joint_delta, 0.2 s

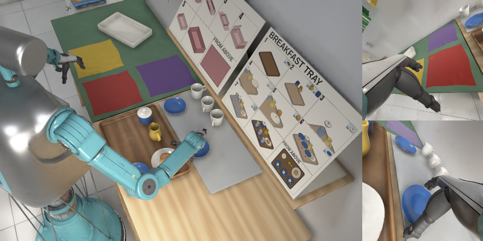R joints 14 37 -4 79 53 -52 -23, 495 -405 22, 2 3 -100, 97 25 3, 96, tips 15 -21 118, 21 115 119, 4 116 120. L joints 16 21 -13 136 13 -105 24, 413 219 201, 0 0 -100, -100 0 0, 96, tips 15 12 123, 21 -106 124, 4 -106 125. Torso joints 361. Base. Camera -337 -915 1392, 52 37 -77, 57 -82 -1

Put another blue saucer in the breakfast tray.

Rt500510506i500489506m500488506 B500500500
